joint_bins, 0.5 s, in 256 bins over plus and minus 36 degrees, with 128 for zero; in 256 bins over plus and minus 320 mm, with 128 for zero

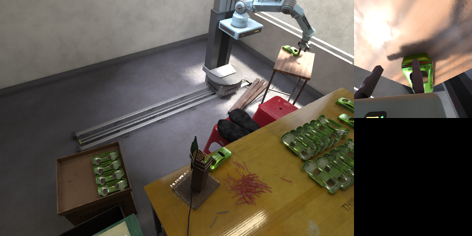R joints -16 71 32 77 -60 53 -127, 571 334 725, 0 -1 -100, -7 -100 1, 68. Torso joints 514. Base. Camera 1624 -1597 1807, -59 34 -73, 49 87 1

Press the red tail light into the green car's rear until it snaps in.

131 108 130 153 130 124 138 241 128 128 128 128
